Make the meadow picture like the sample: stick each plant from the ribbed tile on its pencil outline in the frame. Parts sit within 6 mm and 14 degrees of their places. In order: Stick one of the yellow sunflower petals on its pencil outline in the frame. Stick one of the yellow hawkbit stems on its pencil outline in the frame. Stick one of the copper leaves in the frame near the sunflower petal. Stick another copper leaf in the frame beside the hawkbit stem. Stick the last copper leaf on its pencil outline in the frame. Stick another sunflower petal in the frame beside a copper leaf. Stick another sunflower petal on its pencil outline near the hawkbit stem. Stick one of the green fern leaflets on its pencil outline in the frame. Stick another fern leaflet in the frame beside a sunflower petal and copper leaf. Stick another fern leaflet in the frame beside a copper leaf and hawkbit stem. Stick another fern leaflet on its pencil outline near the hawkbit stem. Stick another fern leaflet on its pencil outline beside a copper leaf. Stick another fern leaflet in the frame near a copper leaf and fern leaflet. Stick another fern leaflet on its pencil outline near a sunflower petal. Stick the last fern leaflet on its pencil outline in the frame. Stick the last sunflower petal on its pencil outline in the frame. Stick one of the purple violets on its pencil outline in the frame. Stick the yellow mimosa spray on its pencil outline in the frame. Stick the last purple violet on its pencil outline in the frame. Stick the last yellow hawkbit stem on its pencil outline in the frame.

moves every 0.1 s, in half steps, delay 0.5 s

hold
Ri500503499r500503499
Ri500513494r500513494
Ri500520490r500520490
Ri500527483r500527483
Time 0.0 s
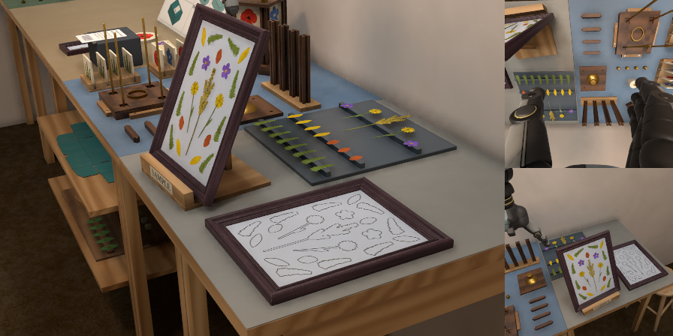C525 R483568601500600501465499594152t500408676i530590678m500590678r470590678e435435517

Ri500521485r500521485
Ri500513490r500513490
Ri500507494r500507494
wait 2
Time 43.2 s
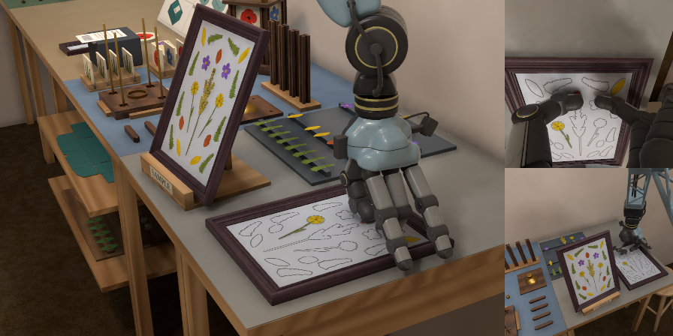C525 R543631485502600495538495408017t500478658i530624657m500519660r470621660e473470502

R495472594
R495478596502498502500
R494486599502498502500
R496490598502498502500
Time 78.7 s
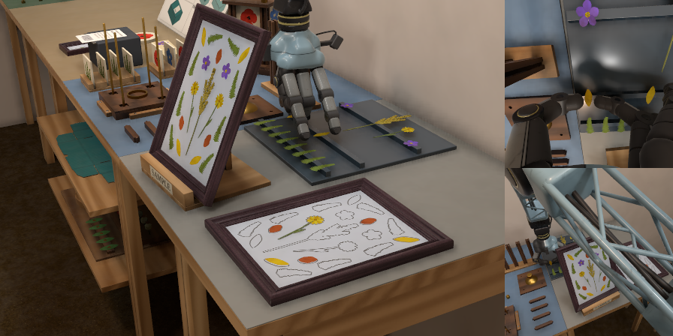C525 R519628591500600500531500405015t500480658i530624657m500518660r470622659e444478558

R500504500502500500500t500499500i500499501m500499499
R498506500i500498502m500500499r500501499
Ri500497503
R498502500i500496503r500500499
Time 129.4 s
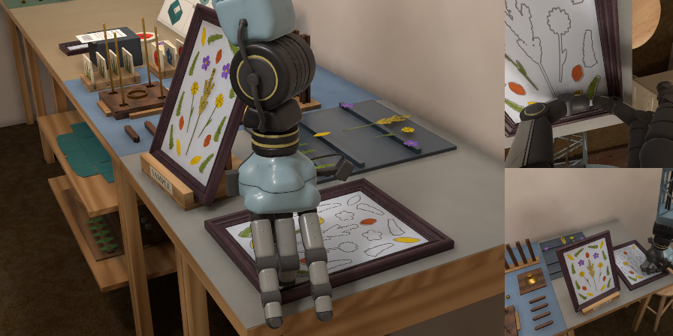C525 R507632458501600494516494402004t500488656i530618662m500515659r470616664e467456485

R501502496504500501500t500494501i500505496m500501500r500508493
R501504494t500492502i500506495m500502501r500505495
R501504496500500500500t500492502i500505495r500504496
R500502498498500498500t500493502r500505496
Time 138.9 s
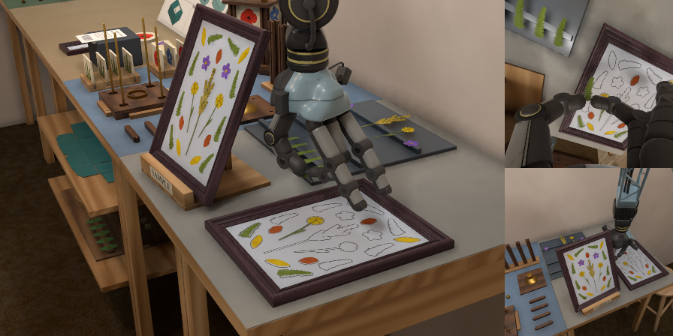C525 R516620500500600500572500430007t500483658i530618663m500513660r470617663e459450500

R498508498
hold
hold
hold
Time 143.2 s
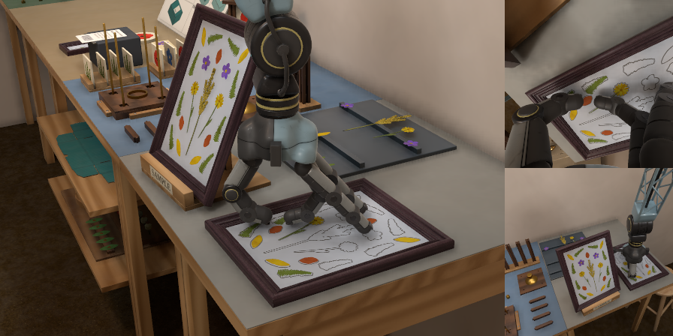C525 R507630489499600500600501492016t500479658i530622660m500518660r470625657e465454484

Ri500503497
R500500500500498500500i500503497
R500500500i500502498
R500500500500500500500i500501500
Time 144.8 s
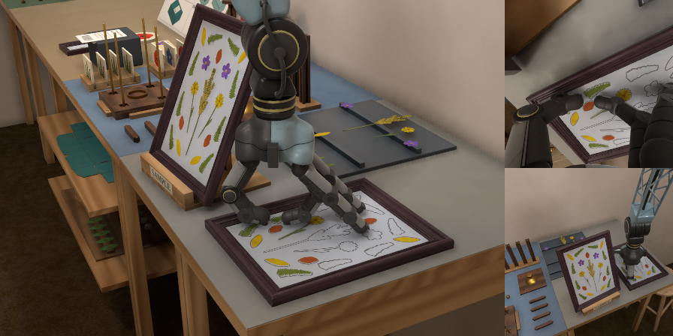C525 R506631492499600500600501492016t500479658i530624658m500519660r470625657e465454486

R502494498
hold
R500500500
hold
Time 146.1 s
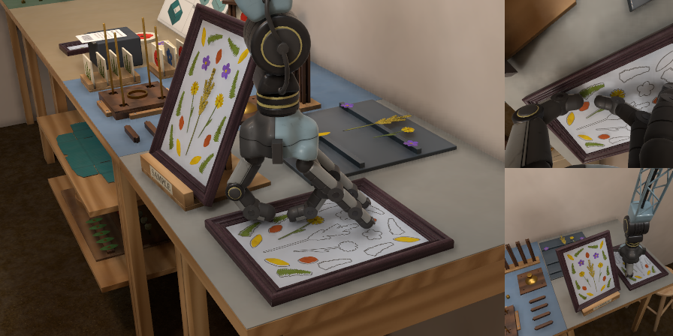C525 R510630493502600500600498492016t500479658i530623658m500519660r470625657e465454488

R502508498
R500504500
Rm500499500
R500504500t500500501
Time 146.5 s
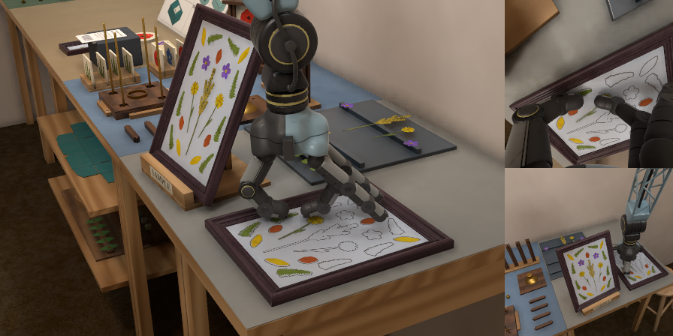C525 R514631495505600499600495492016t500479658i530623658m500519660r470625657e465455490

R500502500t500497501m500502500
R503496504
R507486507
R522474518t500498501e492488501
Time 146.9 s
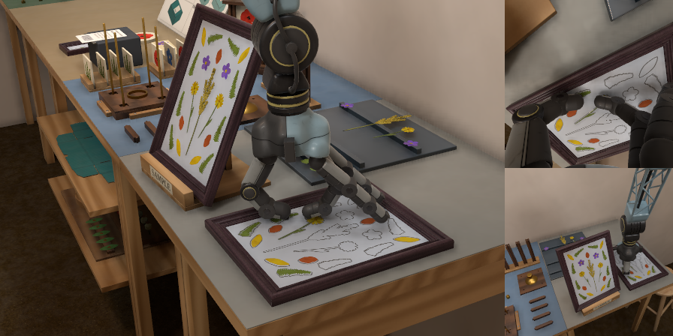C525 R514631495505600499600495492016t500480657i530623658m500519660r470625657e466456490

R535468534t500499500
R549468556t500501500
R554470573t500501500
R550474584
R541480590500504500500
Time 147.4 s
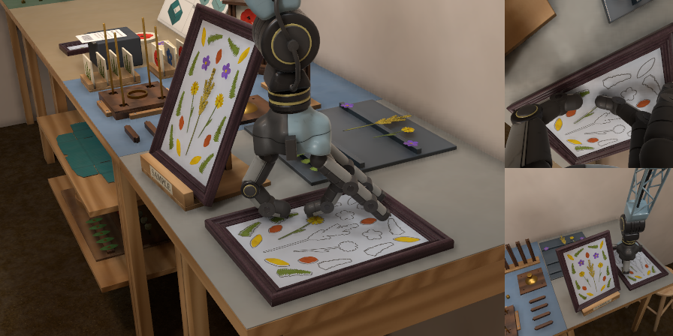C525 R516629496505600499600495492020t500477658i530623658m500520660r470625657e465454490

R526484597500518498500
R512488601499534496500
R494490599499546494500
R480494593499554494500
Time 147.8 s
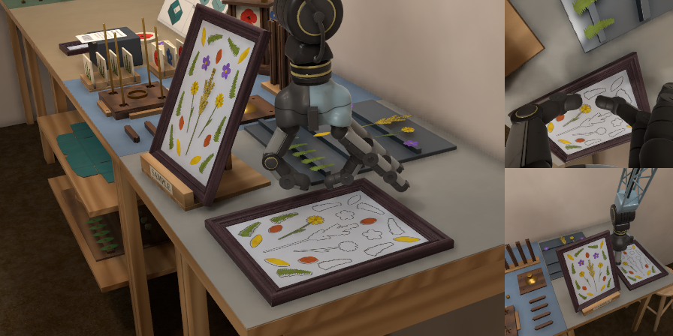C525 R526622509505600499600495492020t500477658i530623658m500521660r470625657e463455499

R468498583497556494500
R459500577497556494500
R451506574497556496500
R442512570497554496500
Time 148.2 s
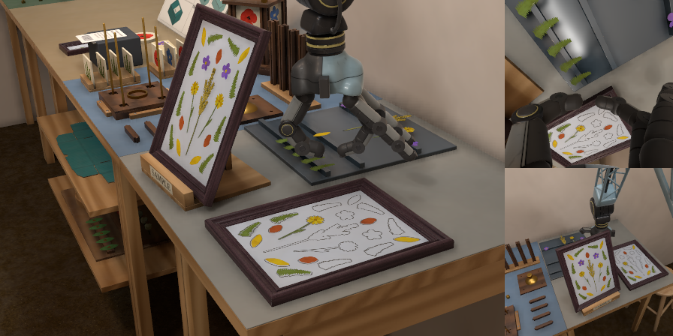C525 R531619530506600498596494474020t500478658i530623658m500521660r470625657e459457517

R441518557497544496500
R451522542498530498500
R467520522498516498500
R485518509
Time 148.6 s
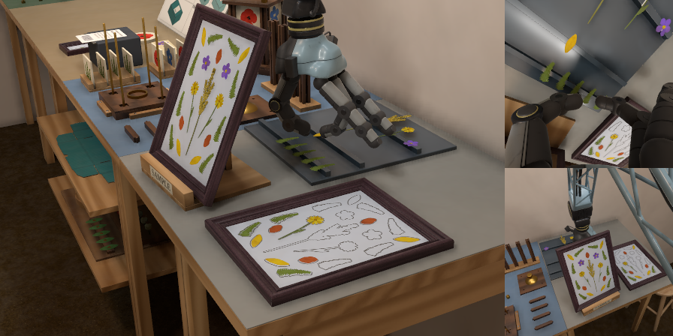C525 R523619548508600494577490437020t500478658i530623658m500521660r470625657e447459538

R494512503
hold
hold
hold
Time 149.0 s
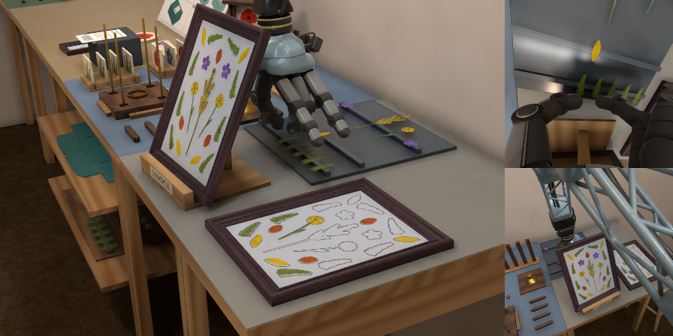C525 R511623559507599490555488417020t500478658i530623658m500521660r470625657e438462551

R500508500500502502500
R500518500500504502500
R502520500
R500514500
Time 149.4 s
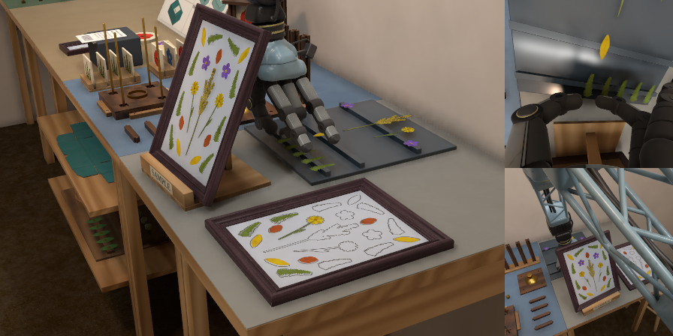C525 R510625560507599490554487417020t500478658i530623658m500521660r470625657e439463551

hold
hold
hold
Rt500503500m500496500
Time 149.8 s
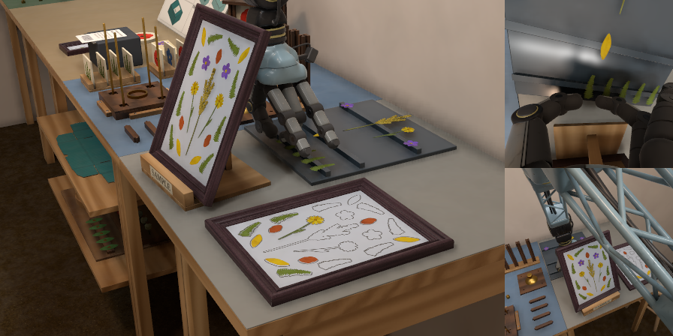C525 R510628560506599490553488416020t500478658i530623658m500521660r470625657e440465552

Rt500505500m500495500
Rm500495500
Rt500504500m500495500
Rt500503500m500495500
Rt500500499m500500499
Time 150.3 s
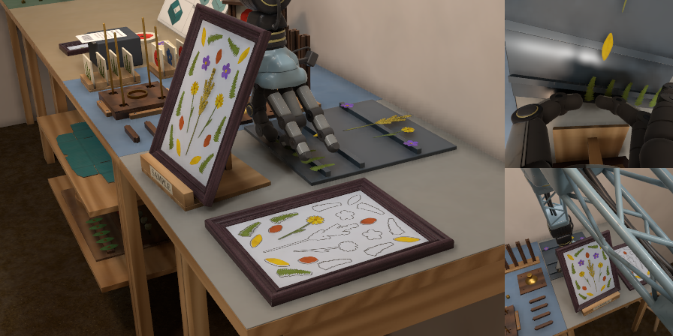C525 R510629560506599490553488416019t500478658i530623658m500521660r470625657e440466552

Ri500500499m500499499r500498502
Ri500499501r500497503
Ri500499501m500498500
hold
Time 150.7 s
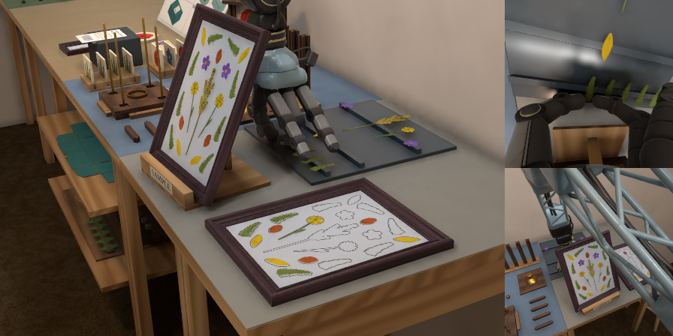C525 R510629560506599490553488416009t500482658i530623658m500515660r470625657e440466552

R502498500r500498501
R502492500i500499500m500499499
R502486498r500499501
R504482497t500501500i500499501r500497502
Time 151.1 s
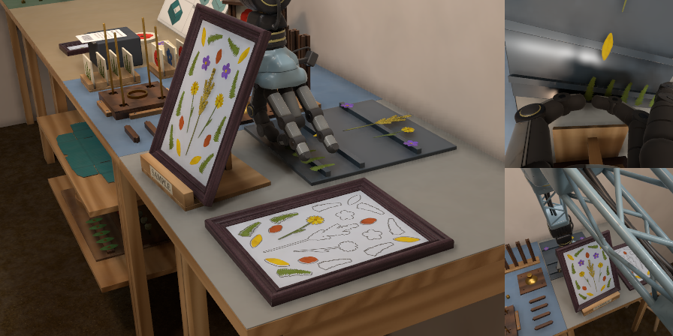C525 R510629560506599490553488416008t500482657i530621661m500514660r470623659e440466552

R514478487i500498502m500499500
R530472474502500502500r500498501
R544470453i500499501
R554472431505500503500
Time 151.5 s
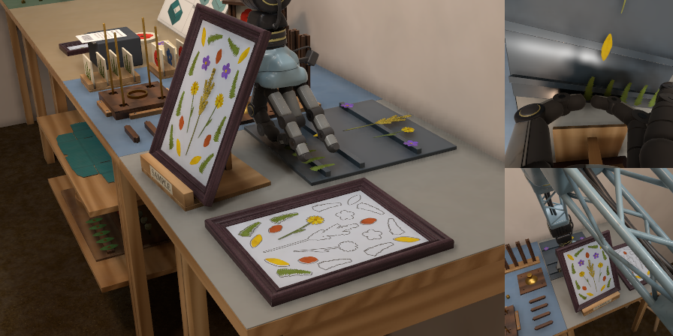C525 R510628560506599490553488416007t500482657i530620661m500513660r470620661e440465552

R554478417505500503500
R548484408507500503500i500501499r500500501
R536488406507500503500
R526492400507500505500
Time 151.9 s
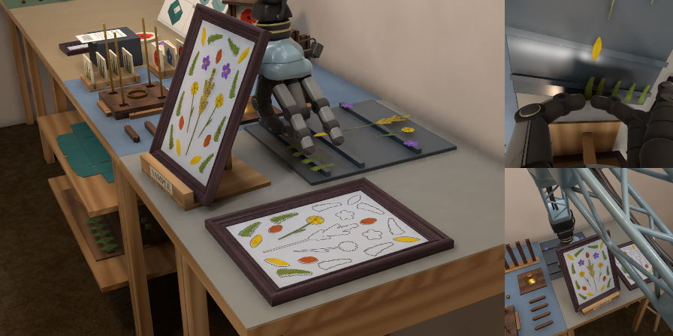C525 R515622556506599491553489416007t500483657i530618662m500513660r470617663e442462546

R514498398505498505500r500502498
R501502396505498503500
R488508401505500503500
R481516406505500503500
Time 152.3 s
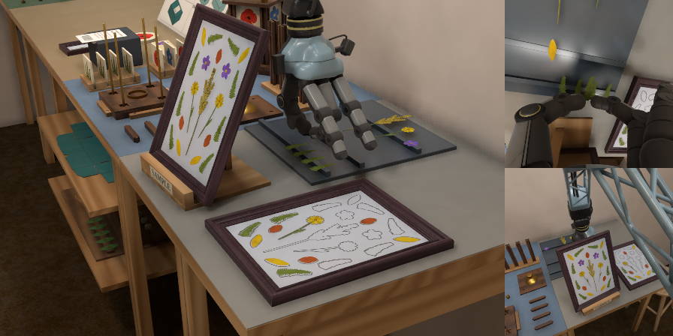C525 R526618538504600494553493416007t500483657i530619662m500513660r470619662e452458531

R478526423504500501500
R478532445502500502500
R484530468
R492524487
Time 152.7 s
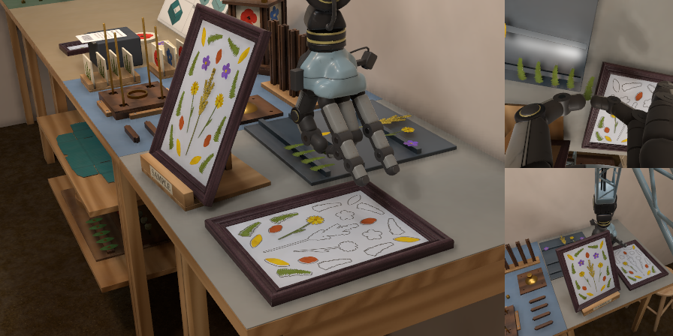C525 R528618516501600498555498416007t500483657i530618663m500513660r470617663e459456514

R497512496500500500500
hold
hold
hold
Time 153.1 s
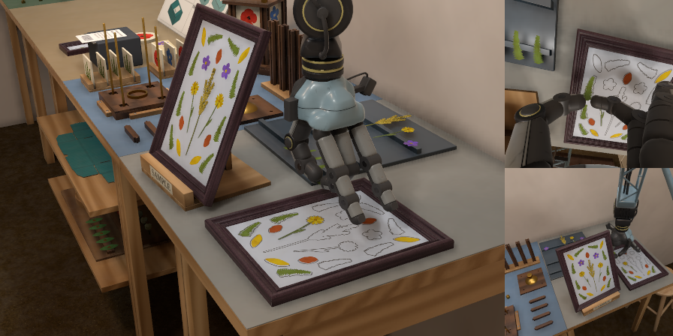C525 R524624501499600501555501416007t500483657i530618663m500513660r470617664e463457504

R500510502500508500500
R501518504500514500500
R501518504500510500500
R500512502500504500500
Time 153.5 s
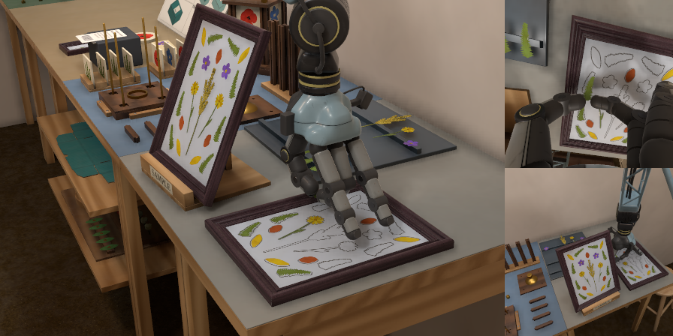C525 R523626500499600501555501416007t500483657i530618663m500513660r470617664e464458503

hold
hold
R498500500
hold
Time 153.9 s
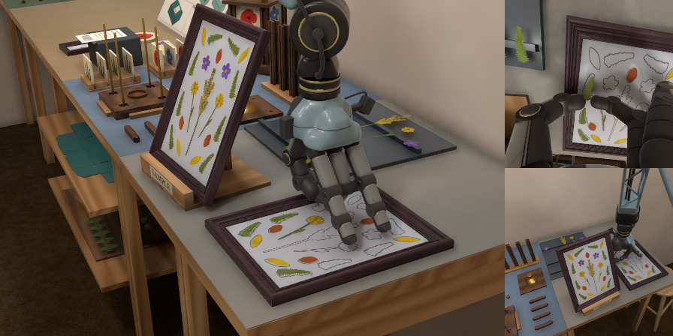C525 R523629501499600501549501413007t500483657i530618663m500513660r470617664e466460505

hold
hold
Ri500502499r500502498
Ri500501500m500499500r500501500
Rt500499500m500501500
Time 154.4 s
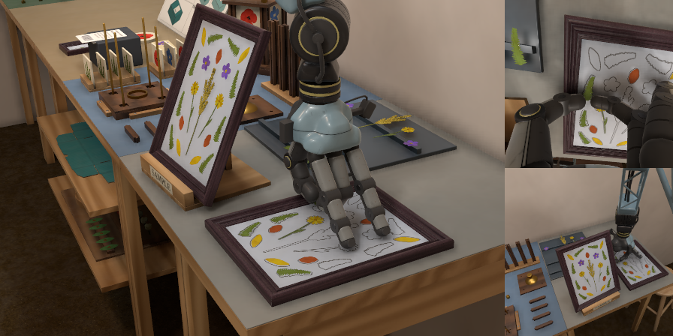C525 R523630501499600501549501413007t500483657i530618663m500513660r470617664e466460505

Rr500501499
R500498500t500498500m500502500r500499501
R500496500t500498500i500501499m500502500r500498502
Rt500494500i500505496m500507500r500504497
Rt500496500i500506495r500506495
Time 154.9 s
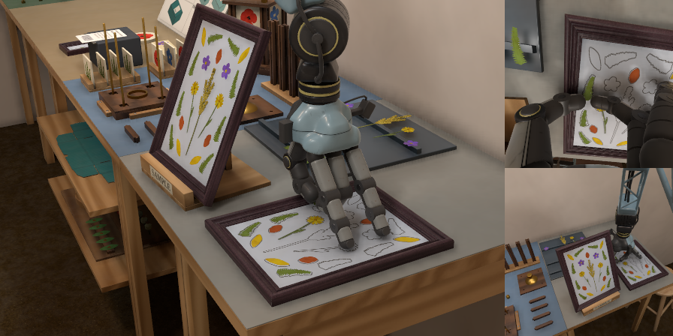C525 R523630501499600501549501413007t500483657i530618663m500513660r470616664e466460505

Rt500497501r500507494
Ri500505495r500505495
R502500500500498500500
R506500499500488500500i500505496r500504496
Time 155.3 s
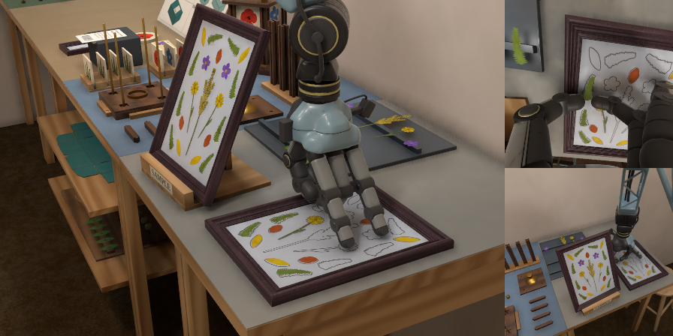C525 R523629501499600501549501413011t500480657i530616664m500515659r470616664e466460505

R512500498500476500500r500503497
R514500497500468500500r500503497
R514502497500468500500i500504496
R514500499500468500500r500503497
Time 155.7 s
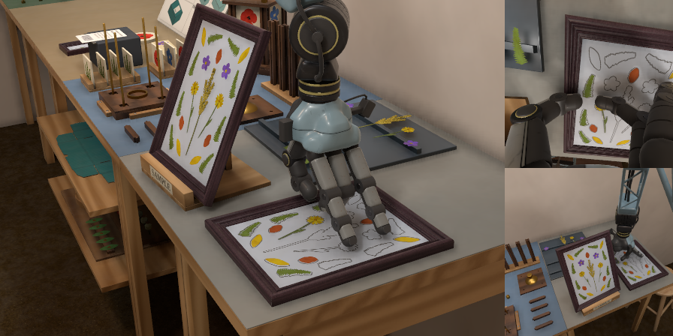C525 R523629501499600501549501413020t500477658i530620661m500520660r470620661e466460505

R516498499500468498500r500503497
R514494497500470498500i500504496r500503497
R514494497500470500500r500504497
R514504499500468500500
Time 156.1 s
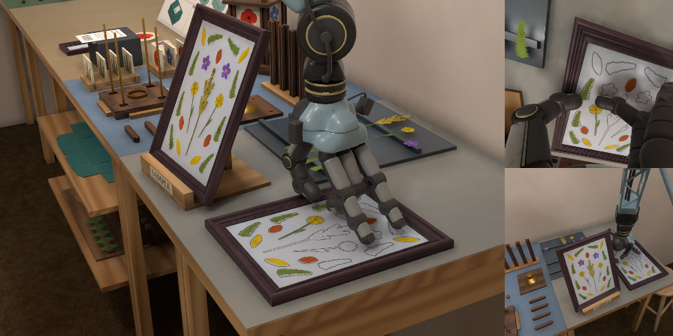C525 R526629500499600500566501425020t500477658i530623659m500520660r470618662e467461502

R514516499500470500500
R508520499500482500500r500505496
R502514500r500505496
R500506500r500504496
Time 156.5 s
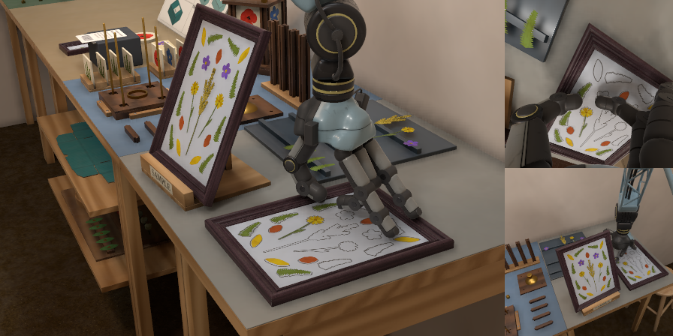C525 R529628500500600500582500443020t500477658i530622660m500520660r470617664e468461499

R500506500
Rr500503497
hold
R500504500m500500501
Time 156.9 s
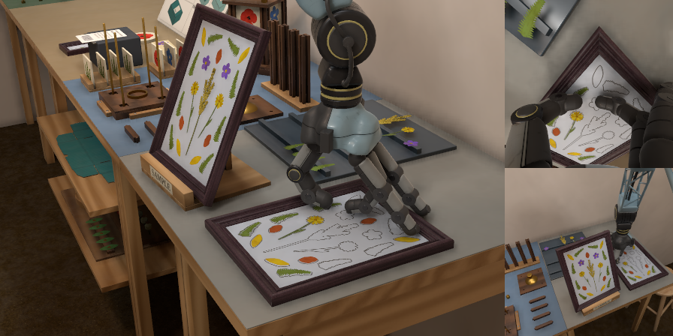C525 R531631500500600500590500456019t500478657i530622660m500520660r470623659e470464497

R500496502
R501484508500504500500
R505470528500508498500
R507460550499512496500
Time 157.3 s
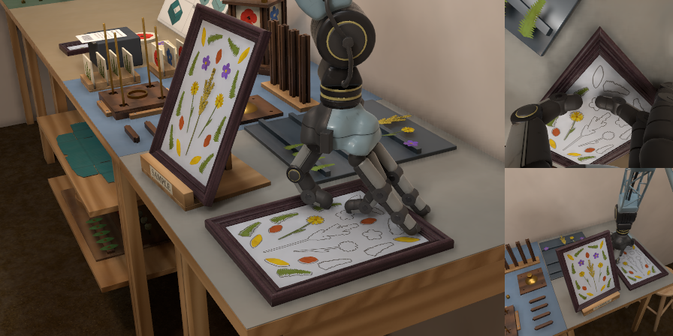C525 R531631500500600500590500456019t500478657i530622660m500520660r470622659e471464497

R503460575497518496500e470480558
R499466594495524495500
R488472604495530495500
R479480606495532495500
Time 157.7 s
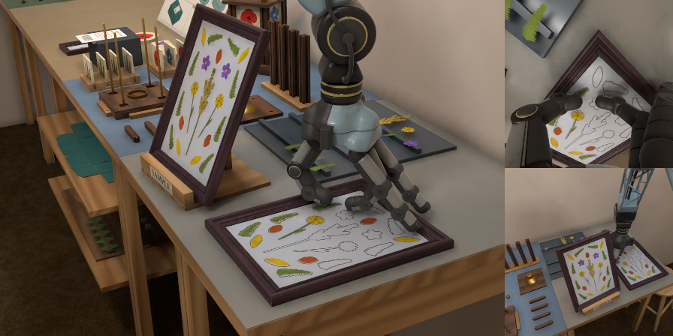C525 R532628502500600500588500453020t500477658i530622660m500521661r470623659e469462499

R470488601495530495500
R461494597495528495500
R449500591493528495500
R444508581493524495500
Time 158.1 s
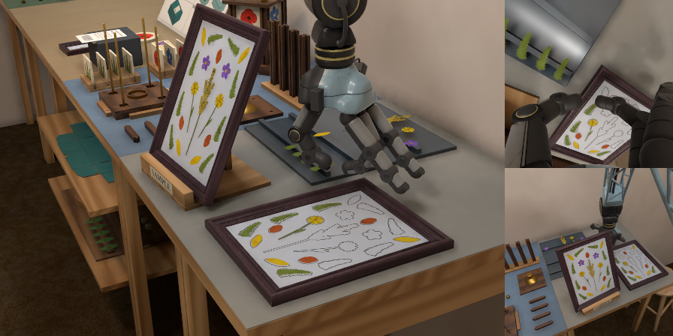C525 R531621521503600498579496438020t500477658i530622660m500521661r470623659e461458515

R450520562495518497500
R463526541498512498500
R479524520
R491516508
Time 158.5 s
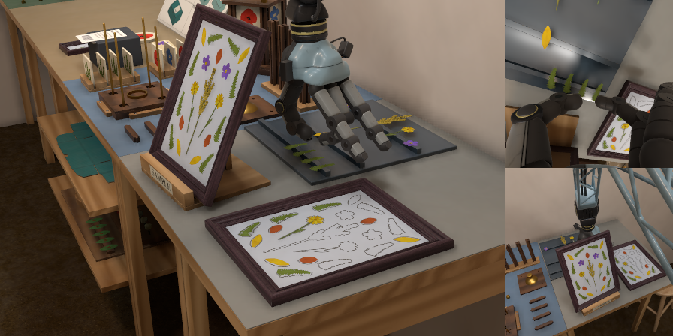C525 R522619542506600493562491422020t500477658i530622660m500521661r470623659e449458536

R498510500
hold
hold
hold
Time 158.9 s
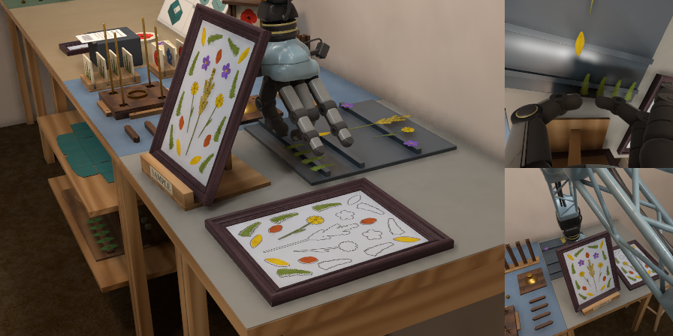C525 R514624552507599490554488417020t500477658i530622660m500520661r470623659e442462547

R500508500500502500500
R500518500500504500500
R500520500
R500514500
hold
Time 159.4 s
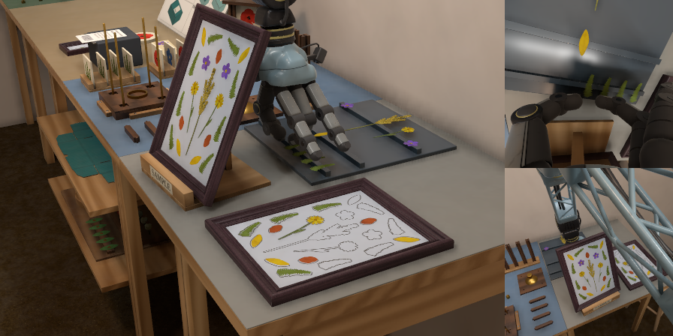C525 R514625553507599490554488417020t500477658i530622660m500520661r470623659e442462547

hold
hold
hold
hold
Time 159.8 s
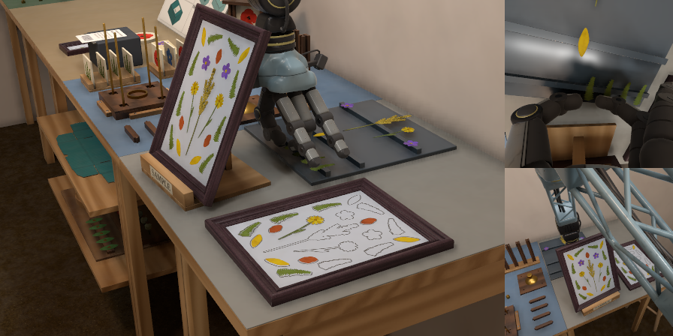C525 R514628553506599490553488416020t500477658i530622660m500520661r470623659e444465548

R500498498
R500500498
R500502500
hold
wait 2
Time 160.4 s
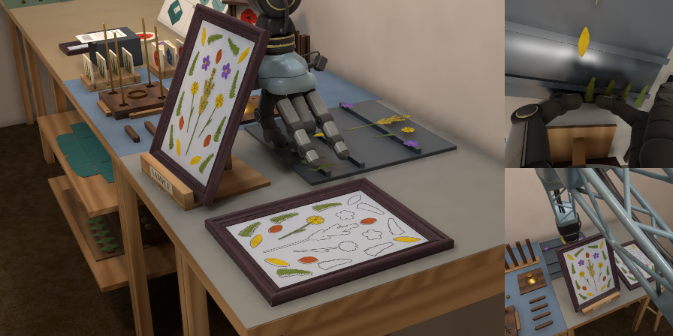C525 R514629552506599490553488416020t500477658i530622660m500520661r470623659e444465548

Rt500502500i500503497m500498500r500502498
Rt500505500m500495500
Rt500505500m500495500
Rt500504500m500495500
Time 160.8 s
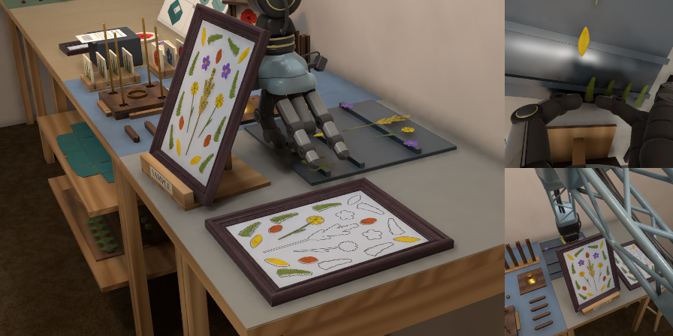C525 R514629553507599490553488416020t500477658i530622660m500520660r470623659e444465548

Rt500504500m500498500
Rt500499500m500498499
Rt500499499i500502498r500501499
Ri500501499
Rt500501499i500501499m500497499r500500499
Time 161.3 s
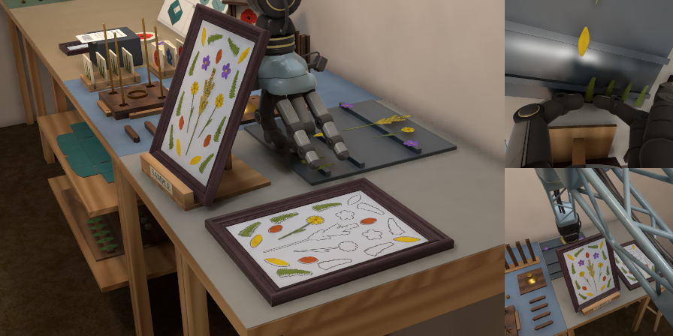C525 R514629552507599490553488416012t500481658i530621660m500516661r470622660e444465548

R500496500r500501499
R500490500i500502498
R502484498500502500500i500502498r500503498
R507478493500504500500
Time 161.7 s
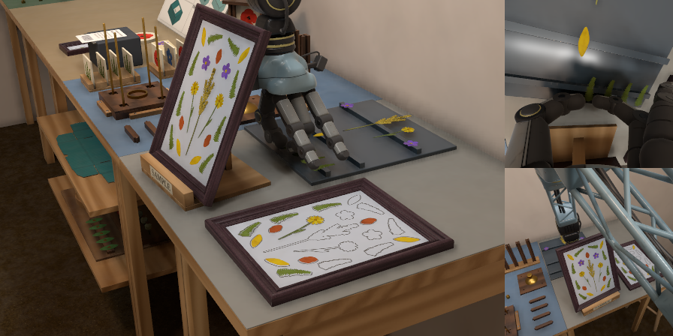C525 R514629552507599490553488416011t500481658i530620661m500515660r470621661e444465548

R520472476502512502500
R533466457502524502500
R547468436502538502500
R557476421504552501500
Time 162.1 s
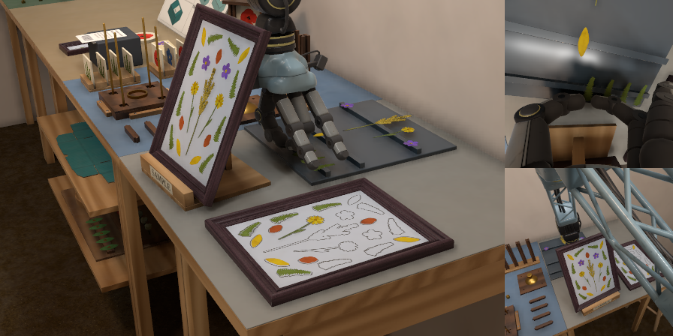C525 R514627553507599490553488416007t500482657i530618663m500513660r470618663e443464548

R556486408504560501500r500499500
R553490403506562501500
R547496400506562501500m500499500r500498502
R544502398506562499500t500501500
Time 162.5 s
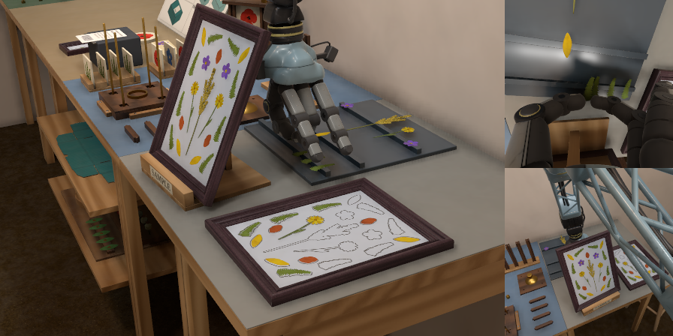C525 R519621546505599490541489410007t500482657i530616664m500513660r470620661e445461543

R537512402504558499500r500498502
R528522407504550497500r500501499
R518532430502536498500
R510536453502522498500r500501499
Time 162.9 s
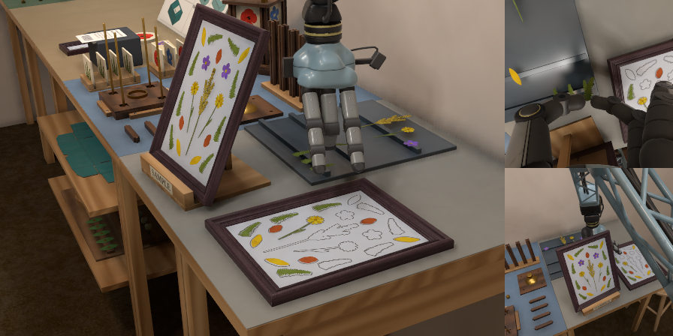C525 R531618526500600494497494400007t500482657i530616664m500513660r470619661e455464534

R504530479500510500500
R501518492m500498499r500498501
hold
hold
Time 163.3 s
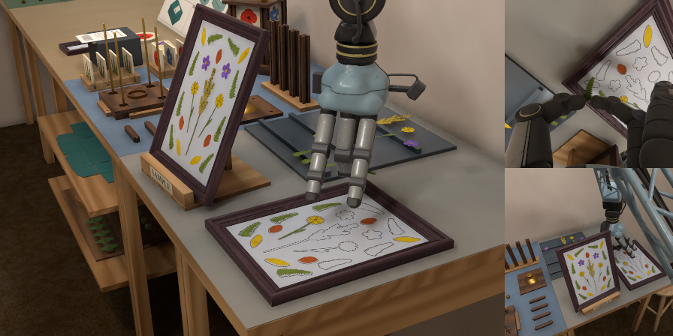C525 R538621506499600497458497409007t500482657i530616664m500513660r470619662e463469525

hold
hold
R500510502502506498500
R501518504502512498500
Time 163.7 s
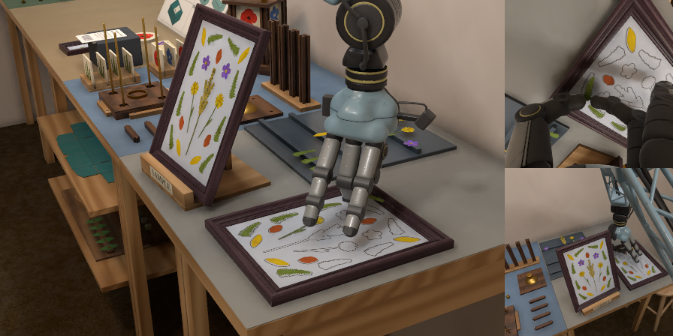C525 R539627501498600498451497413007t500482658i530616664m500513660r470618663e466472524

R500518502502510498500
R502512502
hold
hold
